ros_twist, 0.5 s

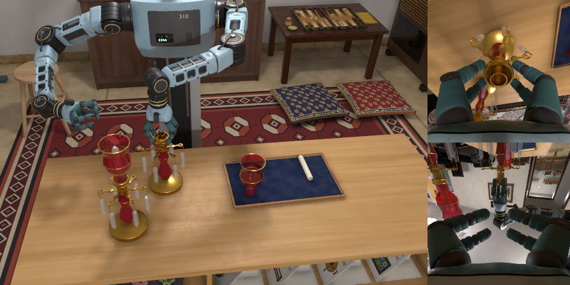R 409 -290 257, 40 92 -1, -92 40 0, 24, tips 19 -20 109, 19 20 109, -19 20 109, -19 -20 109. L 496 -70 225, -1 0 -100, 21 98 0, 43, tips 18 30 131, 19 -29 131, -19 -30 131, -19 29 131. Base. Camera 1660 -7 1118, -78 8 -62, 10 100 1

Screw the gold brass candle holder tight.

right_twist: {linear: {x: 0.000, y: 0.000, z: 0.000}, angular: {x: 0.00, y: 0.00, z: 0.00}}
right_gripper: {position: 0.023}
right_thumb: {thumb_x: 0.000, thumb_y: 0.000, thumb_z: 0.000}
right_index: {index_x: 0.000, index_y: 0.000, index_z: 0.000}
right_middle: {middle_x: 0.000, middle_y: 0.000, middle_z: 0.000}
right_ring: {ring_x: 0.000, ring_y: 0.000, ring_z: 0.000}
left_twist: {linear: {x: 0.000, y: 0.000, z: 0.000}, angular: {x: 0.00, y: 0.00, z: 0.00}}
left_gripper: {position: 0.034}
left_thumb: {thumb_x: 0.000, thumb_y: -0.010, thumb_z: 0.000}
left_index: {index_x: 0.000, index_y: 0.008, index_z: 0.000}
left_middle: {middle_x: 0.000, middle_y: 0.016, middle_z: 0.000}
left_ring: {ring_x: 0.000, ring_y: -0.012, ring_z: 0.000}
cmd_vel: {linear: {x: 0.000, y: 0.000}, angular: {z: 0.000}}
